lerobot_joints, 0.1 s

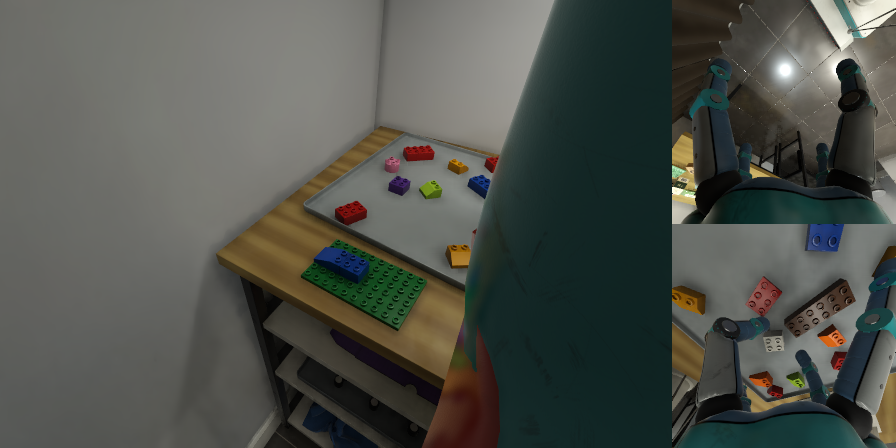R joints -53 40 31 117 57 -81 148, 53 -572 76, 0 1 -100, -97 -23 -1, 45, tips 0 -30 123, 96 0 108, 0 29 123, -90 0 114. L joints -55 49 40 137 -113 94 -87, 98 518 185, 0 0 -100, 0 -100 0, 126, tips 0 73 123, 73 0 123, 0 -73 123, -73 0 123. Torso joints 589. Base. Head -58 40. Camera 120 -72 373, 41 -65 -64, -85 -53 0
{"right_j1.pos": -53.0, "right_j2.pos": 39.7, "right_j3.pos": 31.1, "right_j4.pos": 117.3, "right_j5.pos": 56.6, "right_j6.pos": -80.6, "right_j7.pos": 148.5, "right_grip.pos": 36, "right_thumb_x.pos": 0.0, "right_thumb_y.pos": -29.6, "right_thumb_z.pos": 122.6, "right_index_x.pos": 96.3, "right_index_y.pos": 0.0, "right_index_z.pos": 108.2, "right_middle_x.pos": 0.0, "right_middle_y.pos": 29.1, "right_middle_z.pos": 122.7, "right_ring_x.pos": -90.2, "right_ring_y.pos": 0.0, "right_ring_z.pos": 113.7, "left_j1.pos": -54.7, "left_j2.pos": 49.5, "left_j3.pos": 40.4, "left_j4.pos": 137.4, "left_j5.pos": -112.9, "left_j6.pos": 93.5, "left_j7.pos": -87.5, "left_grip.pos": 100, "left_thumb_x.pos": 0.0, "left_thumb_y.pos": 72.7, "left_thumb_z.pos": 123.1, "left_index_x.pos": 72.8, "left_index_y.pos": 0.0, "left_index_z.pos": 123.1, "left_middle_x.pos": 0.0, "left_middle_y.pos": -72.8, "left_middle_z.pos": 123.1, "left_ring_x.pos": -72.8, "left_ring_y.pos": 0.0, "left_ring_z.pos": 123.1, "t1.pos": 589.3, "forward.pos": 0.0, "left.pos": 0.0, "turn_left.pos": 0.0, "pan.pos": -57.9, "tilt.pos": 40.0}

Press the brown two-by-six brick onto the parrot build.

{"right_j1.pos": -51.3, "right_j2.pos": 34.5, "right_j3.pos": 35.3, "right_j4.pos": 114.8, "right_j5.pos": 54.3, "right_j6.pos": -83.9, "right_j7.pos": 146.5, "right_grip.pos": 36, "right_thumb_x.pos": 0.0, "right_thumb_y.pos": -29.7, "right_thumb_z.pos": 122.6, "right_index_x.pos": 95.6, "right_index_y.pos": 0.0, "right_index_z.pos": 108.8, "right_middle_x.pos": 0.0, "right_middle_y.pos": 29.2, "right_middle_z.pos": 122.7, "right_ring_x.pos": -94.6, "right_ring_y.pos": 0.0, "right_ring_z.pos": 109.8, "left_j1.pos": -54.7, "left_j2.pos": 49.5, "left_j3.pos": 40.3, "left_j4.pos": 137.4, "left_j5.pos": -113.0, "left_j6.pos": 93.5, "left_j7.pos": -87.5, "left_grip.pos": 100, "left_thumb_x.pos": 0.0, "left_thumb_y.pos": 72.7, "left_thumb_z.pos": 123.1, "left_index_x.pos": 72.8, "left_index_y.pos": 0.0, "left_index_z.pos": 123.1, "left_middle_x.pos": 0.0, "left_middle_y.pos": -72.8, "left_middle_z.pos": 123.1, "left_ring_x.pos": -72.8, "left_ring_y.pos": 0.0, "left_ring_z.pos": 123.1, "t1.pos": 589.8, "forward.pos": 0.1, "left.pos": 0.0, "turn_left.pos": 0.0, "pan.pos": -57.9, "tilt.pos": 39.9}
